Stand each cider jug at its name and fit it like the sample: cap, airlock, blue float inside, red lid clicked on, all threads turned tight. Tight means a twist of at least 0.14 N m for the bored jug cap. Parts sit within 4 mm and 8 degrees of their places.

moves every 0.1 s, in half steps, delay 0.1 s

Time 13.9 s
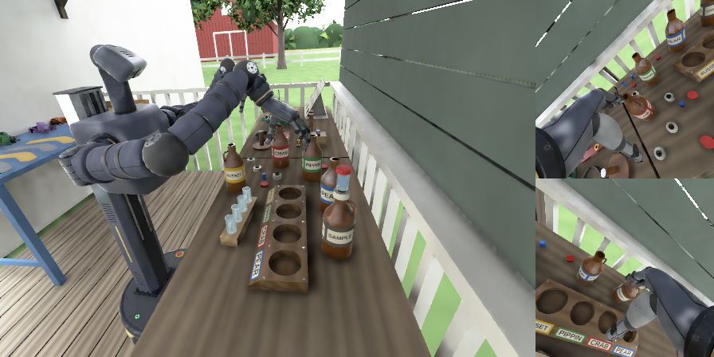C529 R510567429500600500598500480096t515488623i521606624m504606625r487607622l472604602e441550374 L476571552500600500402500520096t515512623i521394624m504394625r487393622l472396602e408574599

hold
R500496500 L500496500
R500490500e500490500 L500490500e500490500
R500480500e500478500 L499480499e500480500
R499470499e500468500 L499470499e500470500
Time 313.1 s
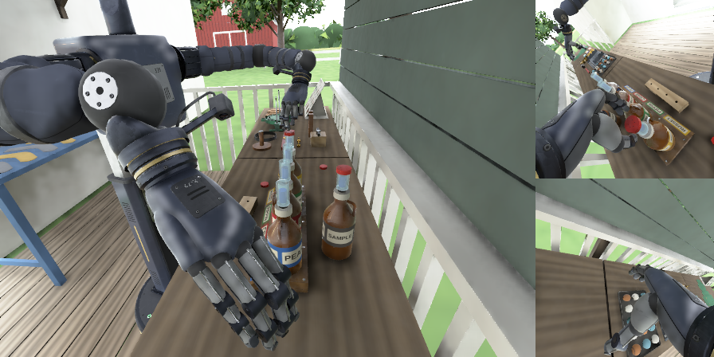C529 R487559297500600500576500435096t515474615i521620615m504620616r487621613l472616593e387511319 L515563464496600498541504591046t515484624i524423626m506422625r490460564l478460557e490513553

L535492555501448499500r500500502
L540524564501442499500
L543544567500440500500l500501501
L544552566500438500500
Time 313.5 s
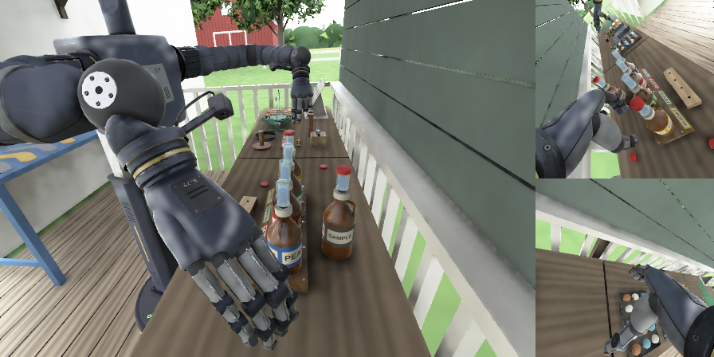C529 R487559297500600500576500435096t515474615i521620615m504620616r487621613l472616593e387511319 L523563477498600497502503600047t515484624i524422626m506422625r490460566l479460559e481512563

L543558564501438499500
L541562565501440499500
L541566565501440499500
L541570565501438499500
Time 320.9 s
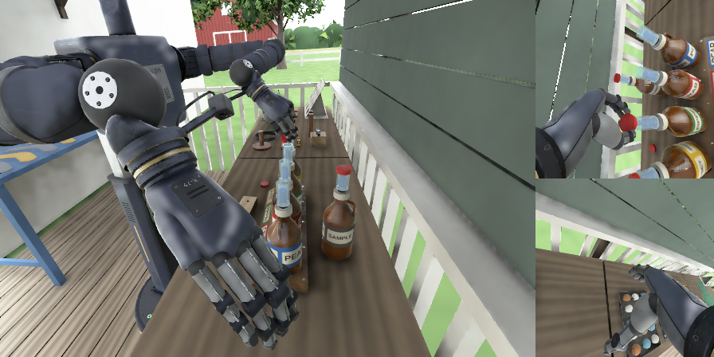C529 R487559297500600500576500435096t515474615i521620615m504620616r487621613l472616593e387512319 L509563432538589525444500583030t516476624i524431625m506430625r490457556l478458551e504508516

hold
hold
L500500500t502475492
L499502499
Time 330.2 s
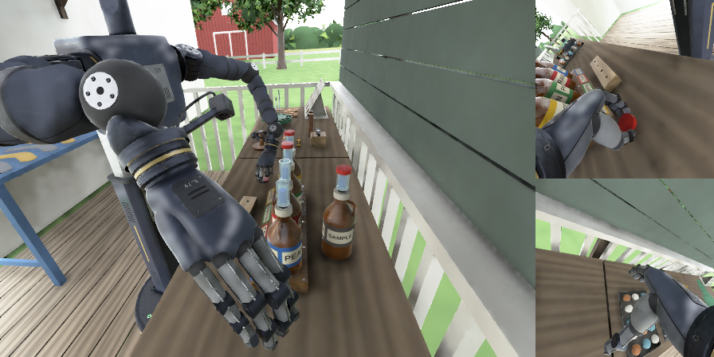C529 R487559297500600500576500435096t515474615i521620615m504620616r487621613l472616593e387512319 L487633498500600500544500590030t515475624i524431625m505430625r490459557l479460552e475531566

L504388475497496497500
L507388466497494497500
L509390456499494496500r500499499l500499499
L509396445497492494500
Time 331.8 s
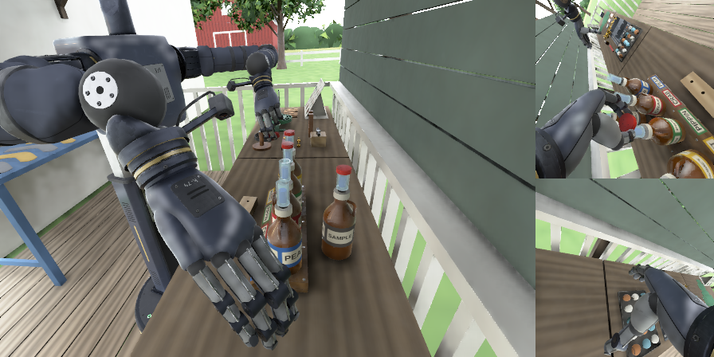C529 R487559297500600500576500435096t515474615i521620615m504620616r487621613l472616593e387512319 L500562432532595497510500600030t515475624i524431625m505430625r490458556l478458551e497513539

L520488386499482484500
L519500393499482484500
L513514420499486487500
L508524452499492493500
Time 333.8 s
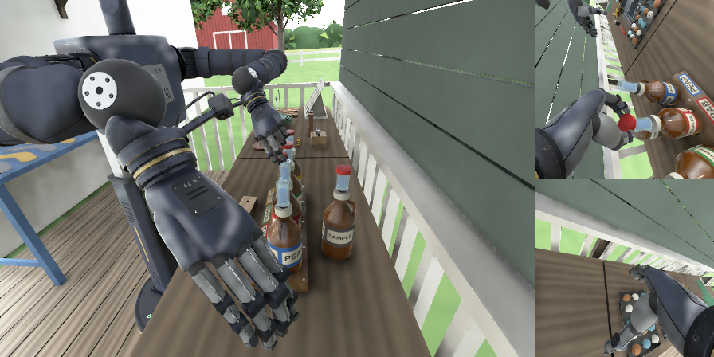C529 R487559297500600500576500435096t515474615i521620615m504620616r487621613l472616593e387512319 L503567403545589503494500600030t513475624i524431625m505430625r490457556l478458551e505517502

L513500502498500504500t503476493
L510500502498500510500
L508500503499500520500
L507500502499500525500e501490513
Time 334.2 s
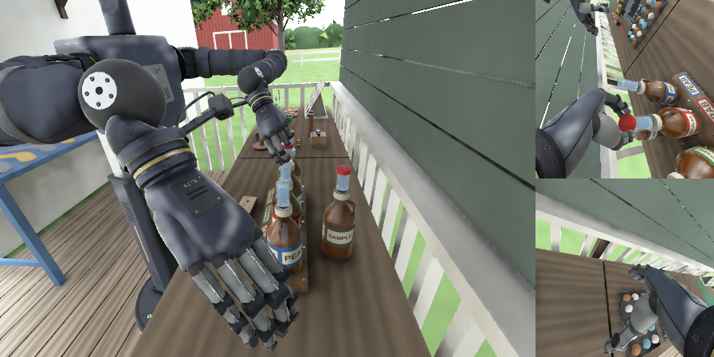C529 R487559297500600500576500435096t515474615i521620615m504620616r487621613l472616593e387512319 L505568404540592502494500600030t514475624i524431625m505430625r490457556l478458551e505517504

L508500500499500528500
L508500500499500528500
L508500500497500527500
L508502500497500527500
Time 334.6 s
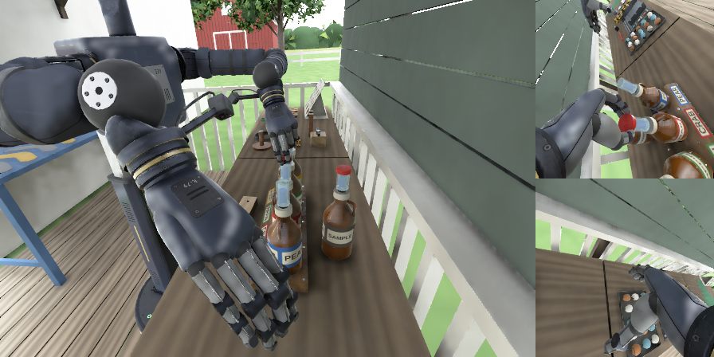C529 R487559297500600500576500435096t515474615i521620615m504620616r487621613l472616593e387512319 L506568404520598501494500600030t514475624i524431625m505430625r490457556l478458551e505516506

L506502500497500530500
L504504502497500527500
L501504501t504476492i498511497
L497504500500500503500
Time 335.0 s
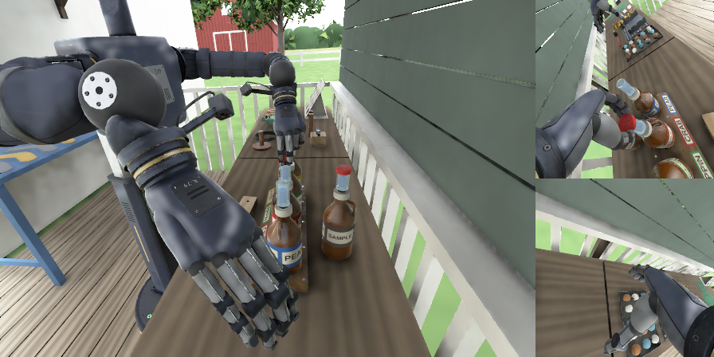C529 R487559297500600500576500435096t515474615i521620615m504620616r487621613l472616593e387512319 L506569404500600499494501600030t514475624i524431625m505430625r490457556l478458551e504519508

hold
hold
hold
Lt501479494i499511498m501511497
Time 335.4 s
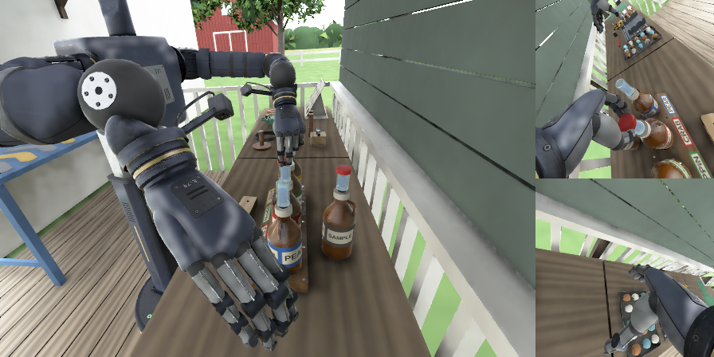C529 R487559297500600500576500435096t515474615i521620615m504620616r487621613l472616593e387512319 L506569403500600500494500600030t516475624i523431625m505430625r490457556l478458551e504520508

Lt500490498i500505499m500505499
L500500500t500501500i500500499m499500500
Lt500502500i499498500m499499500
Lt500502500i499497500m500497500
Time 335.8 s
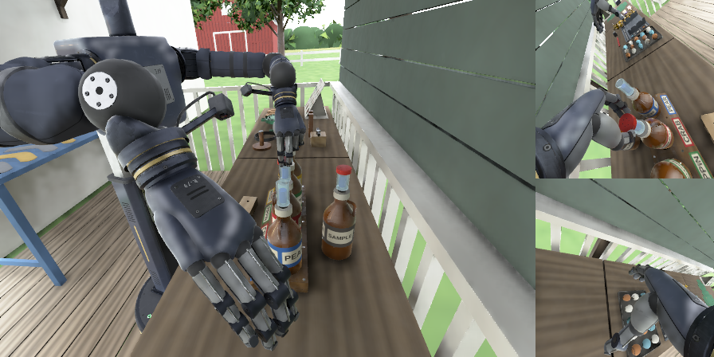C529 R487559297500600500576500435096t515474615i521620615m504620616r487621613l472616593e387512319 L506569403500600500494500600033t515477624i523430625m505429625r490457556l478458551e504520508

Lt500503500i500496501m500496500
Lt500505500i500496500m501495500r500501502l500501501
Li501497500m501498500r500501504l501502505
Lm501499500l500501504
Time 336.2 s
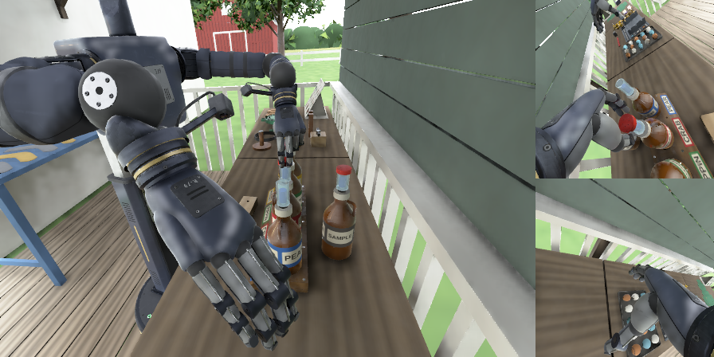C529 R487559297500600500576500435096t515474615i521620615m504620616r487621613l472616593e387512319 L506570403500600500494500600041t515481624i523425625m506424625r490458557l478459552e504520508

Lr500502506l500501503
Lt500501500i500499500m500499500r500501505l500500502
L499484501r500501505
L500460503t500502500i500498500m500498500r500500502l501500502
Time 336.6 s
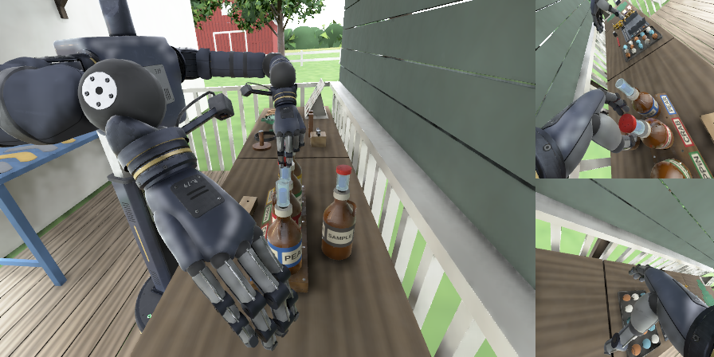C529 R487559297500600500576500435096t515474615i521620615m504620616r487621613l472616593e387512319 L506569404500600500494500600044t515483624i524424625m506423625r490460564l478460556e504520508

L516444518500490500500i500498500r500500502
L536442543500476500500r500500501l500500502
L557470567500466500500e495474559
L572510584500458500500
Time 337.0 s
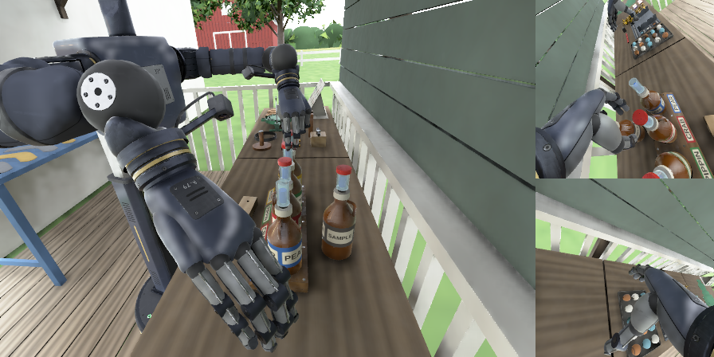C529 R487559297500600500576500435096t515474615i521620615m504620616r487621613l472616593e387512319 L511558410500600499482501598047t515484624i524422625m506422625r490460566l478460558e504515512

L577542587501454501500l500500501
L574556584501454501500
L572562581500456500500
L569570578501456499500l501501501e484522545
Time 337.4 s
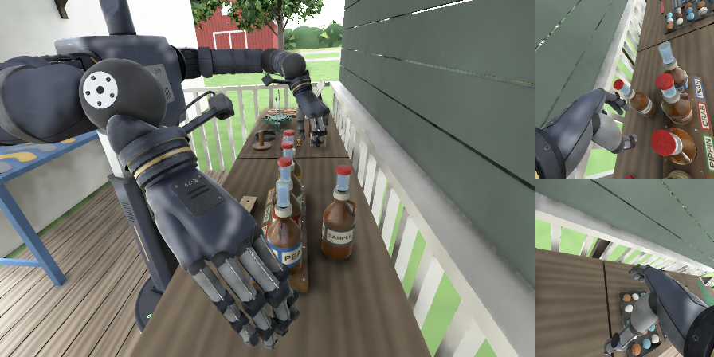C529 R487559297500600500576500435096t515474615i521620615m504620616r487621613l472616593e387512319 L528567429500600500449500586047t515485624i524422625m506422625r490460566l478460559e502516527

L566574575501458499500e484524536
L565574573500460500500e485530530
L562580573500462500500e486532523
L562582571501462499500e488530516
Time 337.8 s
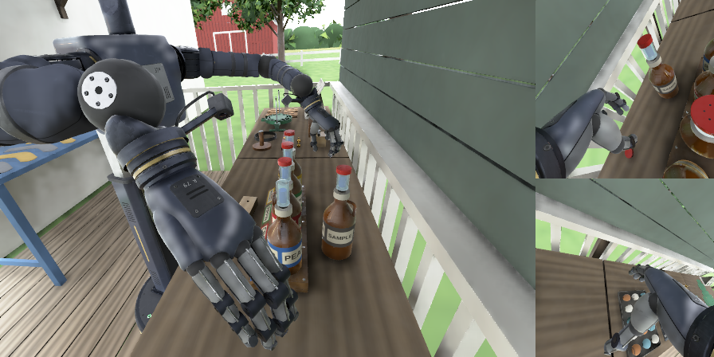C529 R487559297500600500576500435096t515474615i521620615m504620616r487621613l472616593e387511319 L543584445499600500425500566048t515485624i524422625m506422625r490460566l479461560e498522536

L559584568501462499500e490532509
L558588566501464499500e490536504
L555594563499466499500e495540491
L551596559499468499500
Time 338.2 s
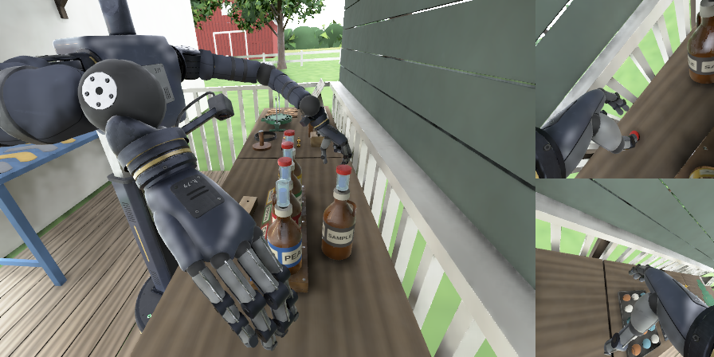C529 R487559297500600500576500435096t515474615i521620615m504620616r487621613l472616593e387512319 L556603461500600500409500542048t515485624i524422625m506422625r490460566l479461560e496530538

L545600551501472499500
L541602544501476499500
L527590529500482500500
L514568515499490499500
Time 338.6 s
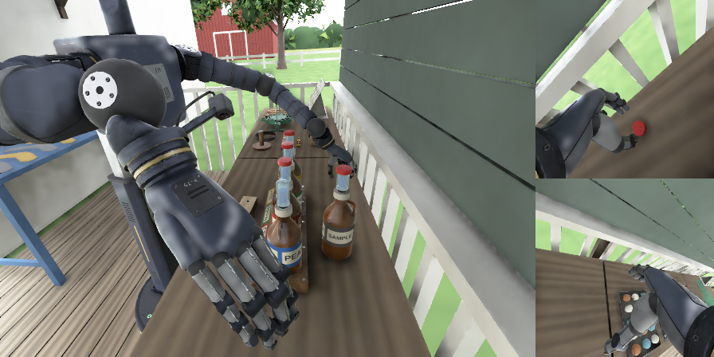C529 R487559297500600500576500435096t515474615i521620615m504620616r487621613l472616593e387511319 L566626472499600500403499523048t515485624i524422625m506422625r490460566l479461560e495540533

L506540503500496497500
L501516501
L500502500
hold
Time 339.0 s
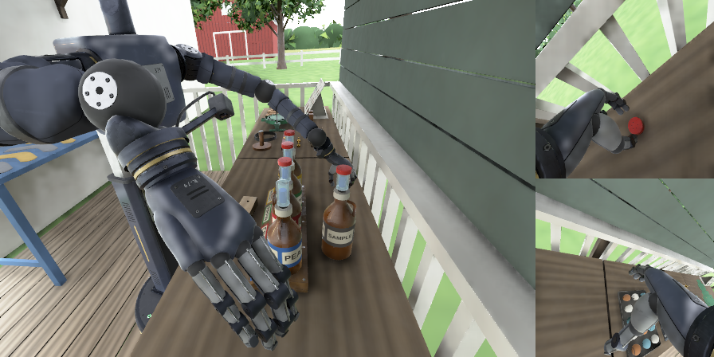C529 R487559297500600500576500435096t515474615i521620615m504620616r487621613l472616593e387511319 L567633473500600500402500520048t515485624i524422625m506422625r490460566l479461560e494546529

hold
L500512500
L500522500
L500530500e501510483
L500532500
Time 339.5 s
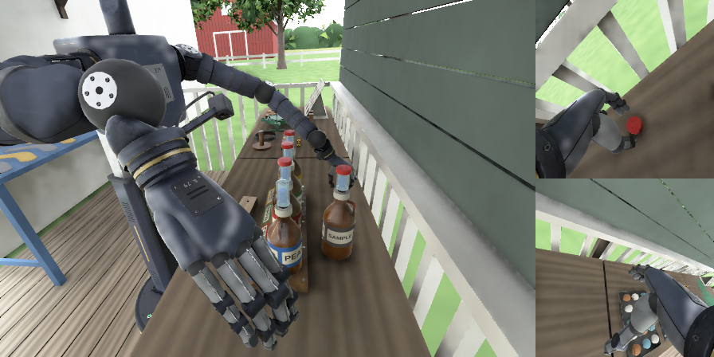C529 R487559297500600500576500435096t515474615i521620615m504620616r487621613l472616593e387511319 L567636473500600500402500520048t515485624i524422625m506422625r490460566l479461560e493547527

L500526500
L499520499
L499510501
hold
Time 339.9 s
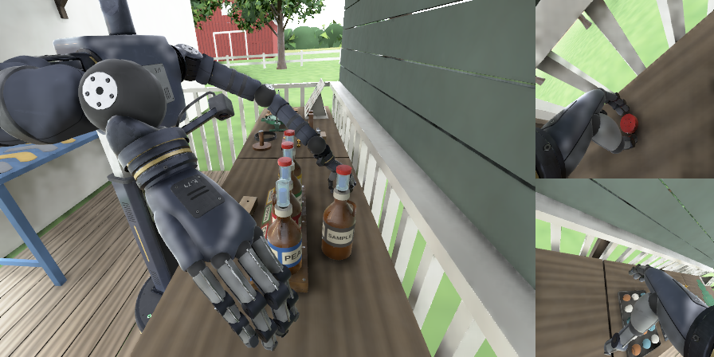C529 R487559297500600500576500435096t515474615i521620615m504620616r487621613l472616593e387512319 L567642473500600500402500520048t515485624i524422625m506422625r490460566l479461560e493550524

hold
Lt500496500i500504500m500504500
Lt500488500i500512500m500512500
Lm500512500
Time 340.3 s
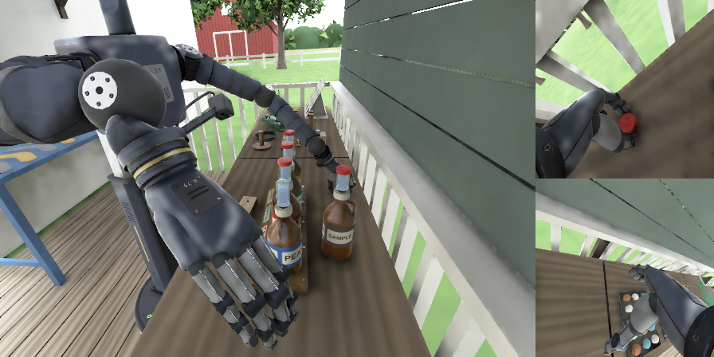C529 R487559297500600500576500435096t515474615i521620615m504620616r487621613l472616593e387512319 L567642473500600500402500520044t515483624i524424625m506424625r490460566l479461560e493550524

Lt500497500i500504500m500501500
Lt501494498m500501498r500500499l500500499
Lt501484496i499505498m500506497r500500497l500500497
Lt502476493i498511497m500511496l501500497
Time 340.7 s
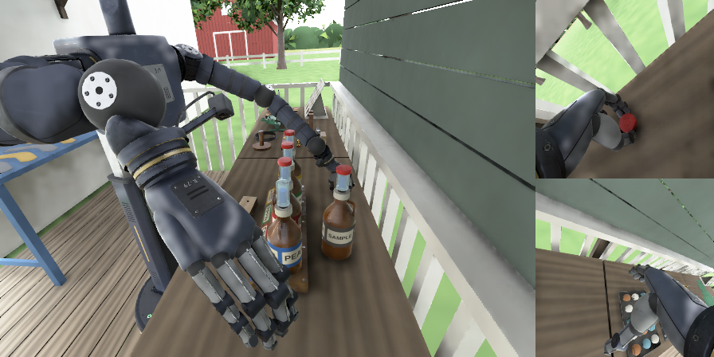C529 R487559297500600500576500435096t515474615i521620615m504620616r487621613l472616593e387512319 L567642473500600500402500520032t515477624i524429626m506429625r490460566l479461559e493550524

Lt502478494r500500497
Lt502477494i499513497m500513496r500500497l501499497
Li499513497r500500497
Lr500500497l500500498
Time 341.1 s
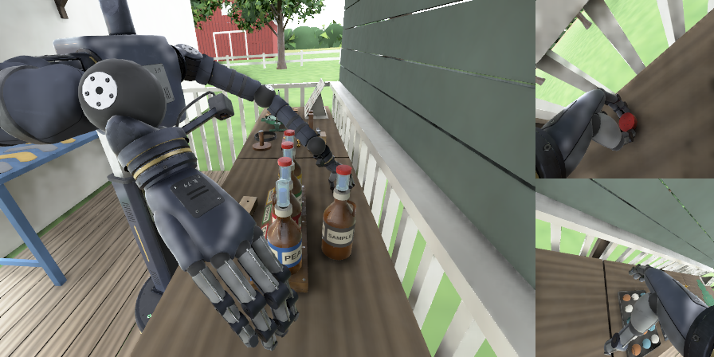C529 R487559297500600500576500435096t515474615i521620615m504620616r487621613l472616593e387512319 L567642473500600500402500520030t515475624i524430625m506430625r490460562l479461556e493550524

Lt502477493r500500497l500500498
hold
L500496500
L500474500r499499498l500499498
L499446496
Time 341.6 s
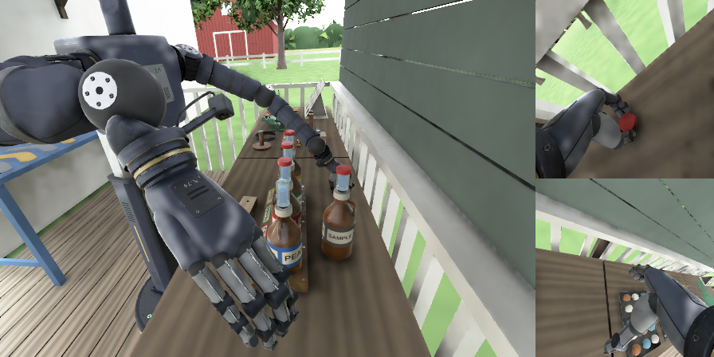C529 R487559297500600500576500435096t515474615i521620615m504620616r487621613l472616593e387512319 L567642473500600500402500520030t515476624i524431625m507430625r491460559l479460553e493550524

L492416488501504501500
L484396477503508500500r500499499l500499499e513444537
L476390462504512499500e513442529
L467394452507514499500e512450516
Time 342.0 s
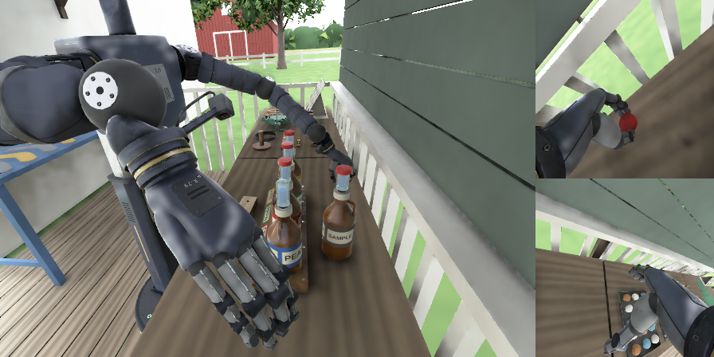C529 R487559297500600500576500435096t515474615i521620615m504620616r487621613l472616593e387512319 L565625470501600501403500523030t515476624i524431625m507430625r490459557l479459551e495541532

L463400442507516499500t503476493r500498499e513456502
L459406435507520499500
L453412429510522499500
L451418423511522498500
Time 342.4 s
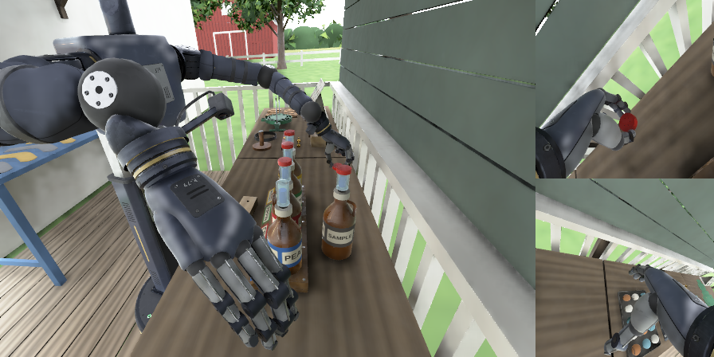C529 R487559297500600500576500435096t515474615i521620615m504620616r487621613l472616593e387511319 L557602458503600506406501535030t515476624i524431625m507430625r490457556l478459551e497531533

L448424420510524496500
L445428417509526495500e519466455
L444432416509526495500e519466444
L441438413510526493500e517470438
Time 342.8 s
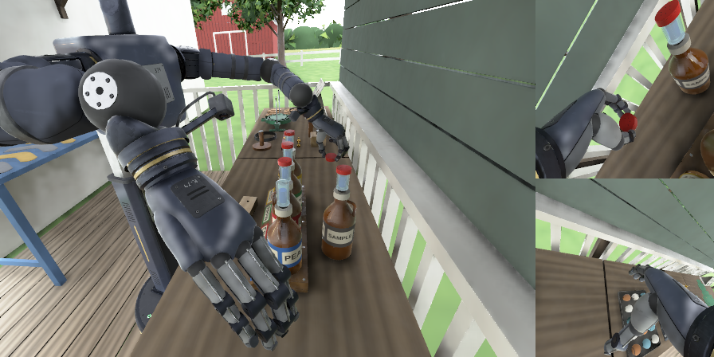C529 R487559297500600500576500435096t515474615i521620615m504620616r487621613l472616593e387512319 L546585441508599513414500552030t515476624i524431625m507430625r490457556l478459551e501525525

L441442410510526493500e514472430
L440444408510526493500e510472425
L439448407509528492500m499511497e506472421
L436454407509528492500e502472422
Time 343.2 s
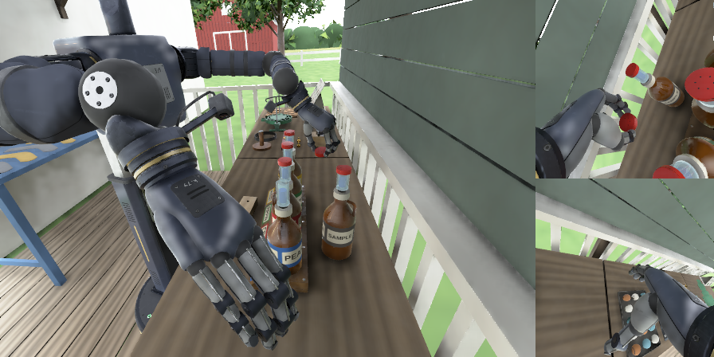C529 R487559297500600500576500435096t515474615i521620615m504620616r487621613l472616593e387511319 L533571421517597518426500568030t515476624i524431625m507430625r490457556l478459551e504518510

L436458407507528490500e496476416
L436462404506530489500e492476415
L435468402506530489500e484476409
L435474402506530489500e478478411
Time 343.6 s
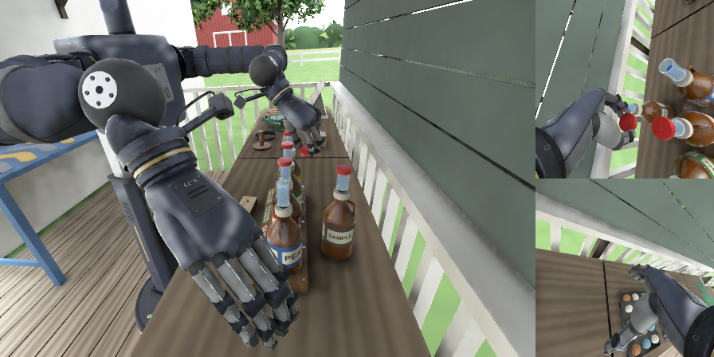C529 R487559297500600500576500435096t515474615i521620615m504620616r487621613l472616593e387511319 L519562400528594519443500582030t515476624i524431625m506430625r490457556l478459551e504512491

L433488404506530489500
L437502411505528490500
L455516436502520493500
L475528464500512494500
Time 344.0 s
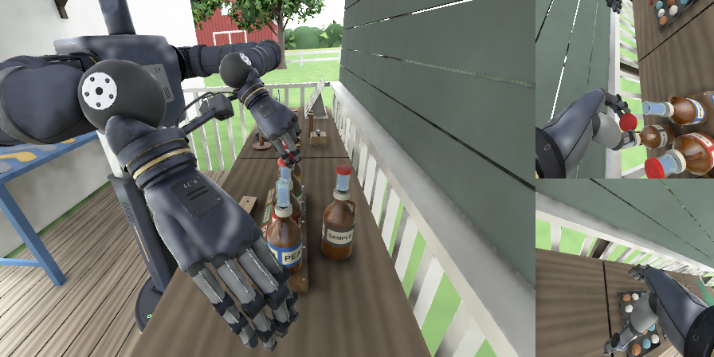C529 R487559297500600500576500435096t515474615i521620615m504620616r487621613l472616593e387511319 L505559379540590516463499593030t515476624i524431625m506430625r490457556l478459551e498510472

L491522484
L497510497
hold
hold
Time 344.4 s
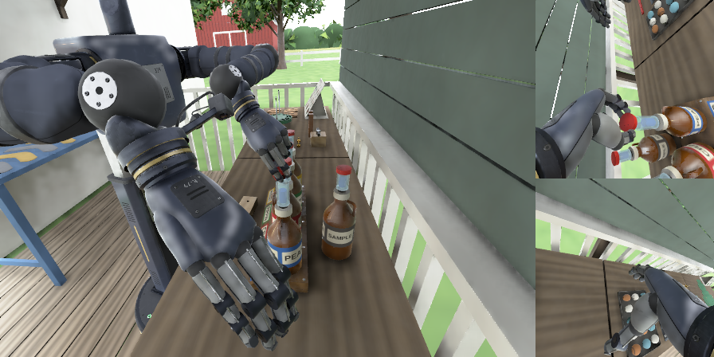C529 R487559297500600500576500435096t515474615i521620615m504620616r487621613l472616593e387511319 L502563373543589514468500595030t515476624i524431625m506430625r490457556l478459551e495512467

hold
L499502501
L497506500
L494510500
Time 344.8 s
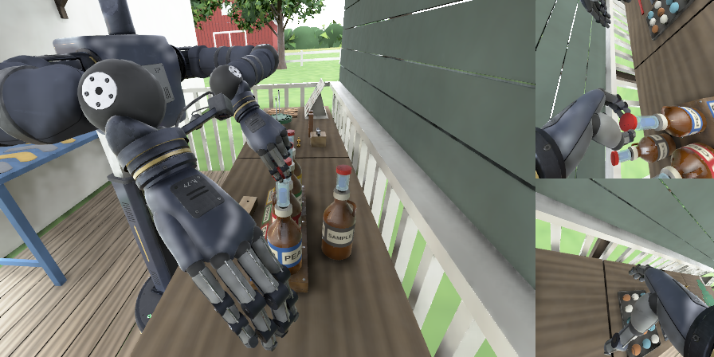C529 R487559297500600500576500435096t515474615i521620615m504620616r487621613l472616593e387511319 L502563373543589514468500595030t515476624i524431625m506430625r490457556l478459551e496512467

L494510500
L494508500
L494508500
L497510500
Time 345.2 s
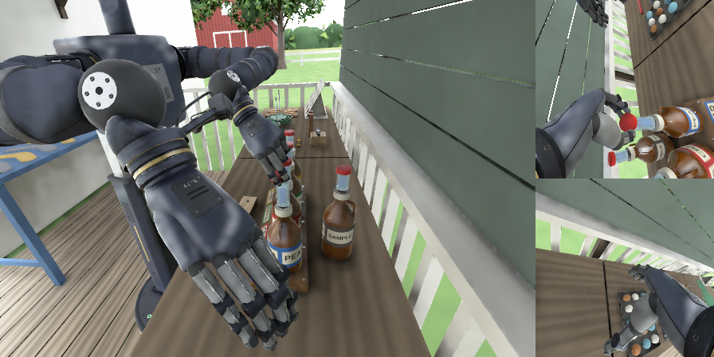C529 R487559297500600500576500435096t515474615i521620615m504620616r487621613l472616593e387511319 L501566373543589514468500595030t515476624i524431625m506430625r490457556l478459551e495514467

L500510500
L504506502
L507502505
L510500505498500504500
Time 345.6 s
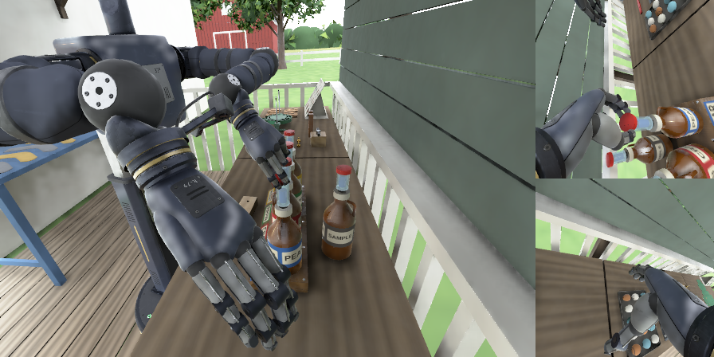C529 R487559297500600500576500435096t515474615i521620615m504620616r487621613l472616593e387511319 L501567373543589514468500595030t515476624i524431625m506430625r490457556l478459551e495515467

L510500505495500510500
L510500505494500517500e510502523
L510500505492500524500
L508500503492500527500
